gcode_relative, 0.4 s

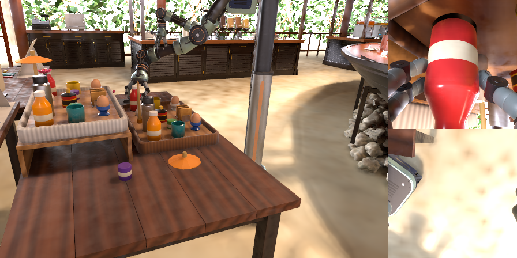R 565 -247 1026, 2 -1 -100, 69 -73 2, 126, tips 0 -75 145, 12 74 147, -12 74 147. L 534 406 861, 1 66 -75, -100 1 0, 48, tips 0 33 146, 12 -32 146, -12 -32 146. Base. Camera 45 1763 1259, 13 -92 -37, -99 -15 3

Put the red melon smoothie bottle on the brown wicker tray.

T2 G91 G1 X0.3 Y-0.6 Z-8.8 A0.0 B0.0 C0.0 S33.5
